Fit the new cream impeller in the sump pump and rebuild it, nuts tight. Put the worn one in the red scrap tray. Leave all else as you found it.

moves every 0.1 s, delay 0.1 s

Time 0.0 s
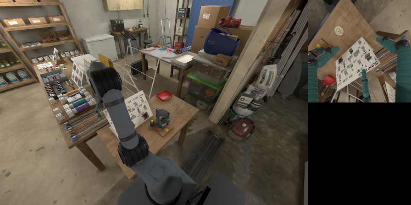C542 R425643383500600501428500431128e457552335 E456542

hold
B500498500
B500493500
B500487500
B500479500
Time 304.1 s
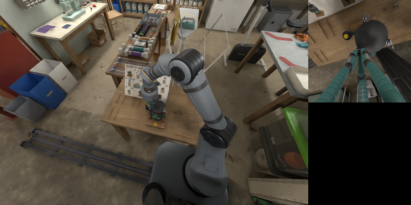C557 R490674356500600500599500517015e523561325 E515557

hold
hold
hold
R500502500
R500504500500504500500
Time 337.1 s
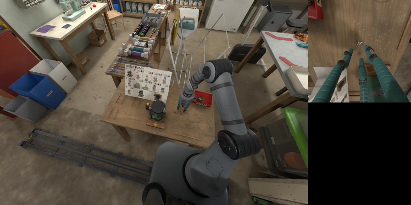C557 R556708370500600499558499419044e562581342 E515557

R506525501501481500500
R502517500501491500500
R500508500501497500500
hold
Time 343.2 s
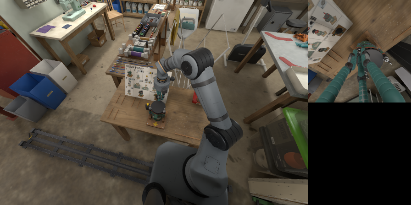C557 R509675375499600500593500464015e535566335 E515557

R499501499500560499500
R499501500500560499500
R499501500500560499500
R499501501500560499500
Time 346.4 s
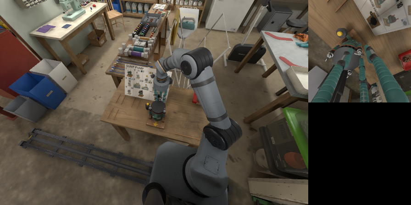C557 R509675375500600500505500600045e534566335 E515557

R500500500500441501500
R501500500500442500500e502503499
R500500500499441500500
R500500500499441500500
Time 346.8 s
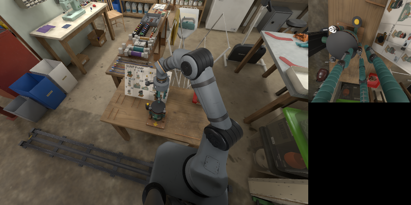C557 R509675375500600500426500568045e535566335 E515557

R500500500500441501500
R500500500500442501500
R500500500500442500500
R500500500499441500500
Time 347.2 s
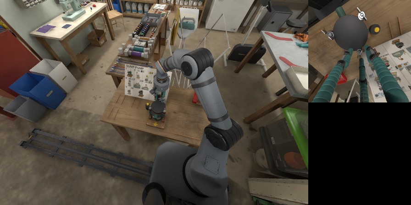C557 R509675375500600500401500487045e535566335 E515557

R500500500499441500500
R500500500500441500500
R500500500500442500500
R500499500499442500500
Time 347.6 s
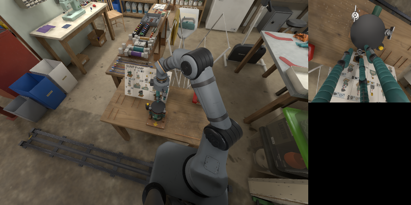C557 R509675375500600500446500416045e534566335 E515557

R500500500499441501500
R500500500500441501500
R501500500500442500500
R500499500500442500500e501502499
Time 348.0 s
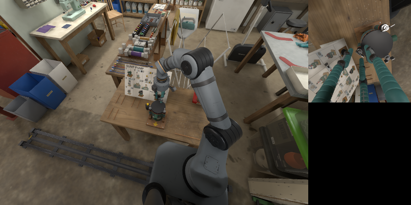C557 R509675375500600500530500405045e535566335 E515557

R499500500500442500500
R500500500500441500500
R501500499500445500460
R500500499500466500460
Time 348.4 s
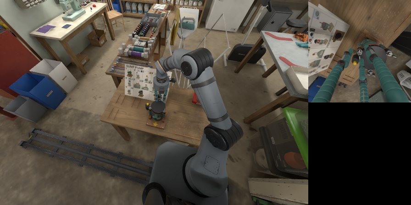C557 R509675375500600500592500462044e535566335 E515557

R500500500500488500460
R500500500500498500464
hold
hold
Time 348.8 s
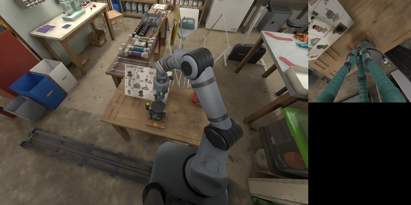C557 R509675374500600500598500481017e535566335 E515557

hold
hold
hold
hold
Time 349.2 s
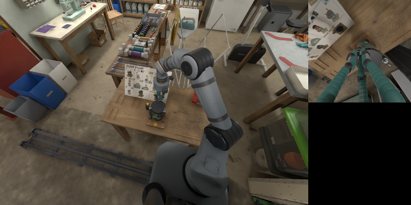C557 R509675374500600501598500481016e535566334 E515557

hold
hold
R500500500499525500500
R500500500499549500500
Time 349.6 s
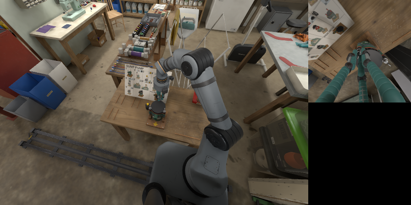C557 R509675374500600501597500477015e535566334 E515557

R500500501499558500500
R500500501500560500500
R500500501500559500500e501502500
R500500501500560500500
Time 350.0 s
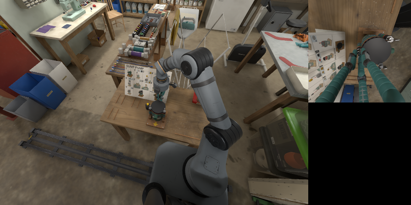C557 R509675375500600501546501411015e534566335 E515557

R500500501500560500500
R500500501500560500500
R500500501500560500500
R501500501500560500500
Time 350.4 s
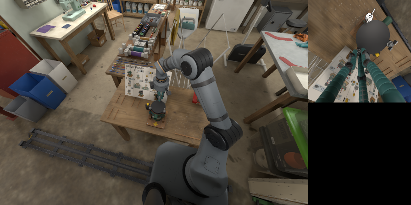C557 R509675375500600500460500408015e534566335 E515557

R501500501500559500500
R501500501500559500500e502502500
R501500501500559500500
R501500501500560500500
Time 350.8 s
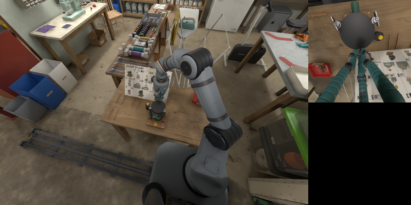C557 R509675375500600500404500473015e534566335 E515557

R501500501500560500500
R501500501500559499500
R501500501501559499500
R501500500501560499500
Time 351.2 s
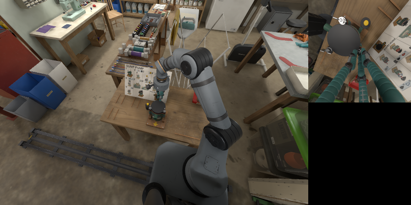C557 R509675375500600499418500557015e534566335 E515557

R501500500501559499500e501501498
R501500500500560499500
R501500500500560499500
R501500500500560498500
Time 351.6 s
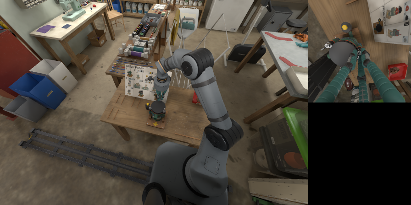C557 R509675375499600500492500600015e535566335 E515557

R501500500500559498500
R501500500500555499529
R501500500500535499500
R500500500499513499500
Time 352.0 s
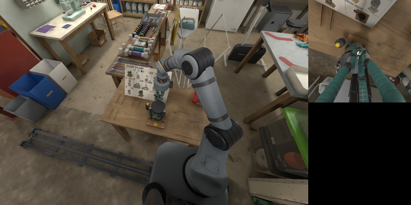C557 R509675375499600501568500574020e535566335 E515557

hold
hold
hold
R500500500500495500500
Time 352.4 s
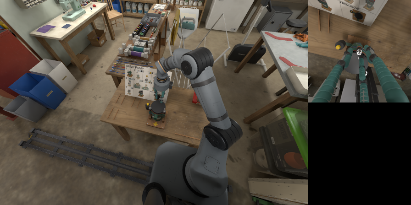C557 R509675375500600500571500570045e535566335 E515557

R500500500500475500500
R499500500500454500500
R499500500500444500500e501502498
R500500500500442501500
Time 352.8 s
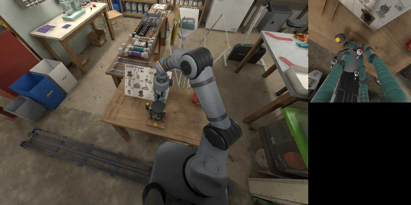C557 R509675375500600500532500595044e534566335 E515557

R501500500500442501500
R500500500500441501500
R499500500500441500500
R500500500500442500500
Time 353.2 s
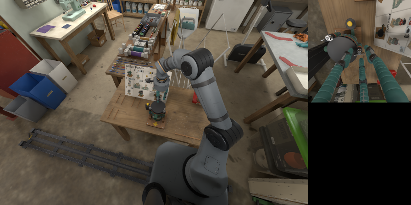C557 R509675375500600500448500585044e535566335 E515557

R500500500500442500500
R500500500499442500500
R500500500499441500500
R500500501500442501500
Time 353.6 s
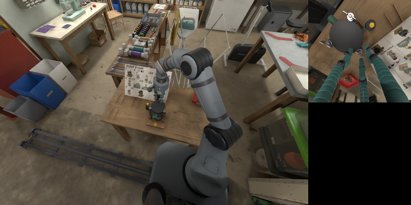C557 R509675375500600500401500516044e534566335 E515557

R500500500500441501500
R501499500500441500500
R500500500500442500500
R500500500499442500500
